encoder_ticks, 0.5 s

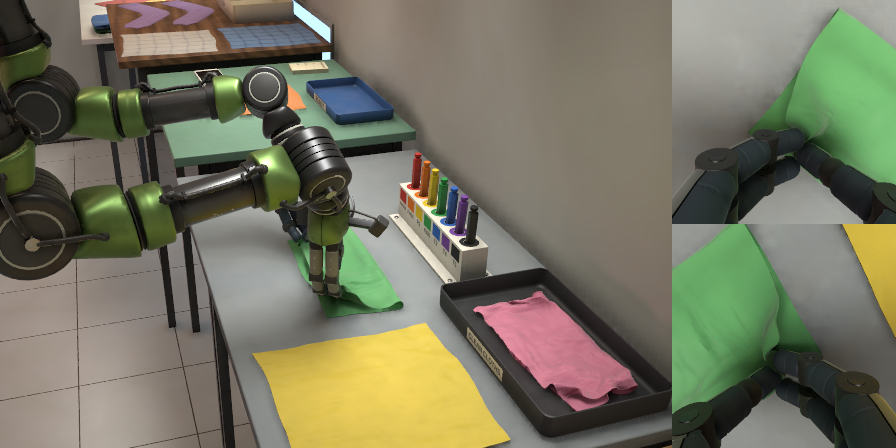R joints -9 4 93 32 -72 126, 524 -96 34, 0 0 -100, -50 -86 0, 0, tips 0 -11 146, 12 1 146, -12 0 147. L joints -9 5 92 32 -72 126, 526 92 33, 0 0 -100, 50 -86 0, 0, tips 0 18 143, 12 5 144, -12 5 144. Torso joints 683. Base. Camera 257 -1021 634, 25 85 -46, 96 -29 0
1948,2099,3101,2410,1229,3479,0,0,-11,146,12,1,146,-12,0,147,1942,2105,3092,2409,1233,3484,0,0,18,143,12,5,144,-12,5,144,683,0,0,2048

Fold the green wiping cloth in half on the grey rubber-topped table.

1948,2087,3107,2412,1234,3476,0,0,3,139,12,-9,141,-12,-10,141,1942,2093,3099,2410,1236,3482,0,0,11,141,12,9,142,-12,10,142,683,0,0,2048
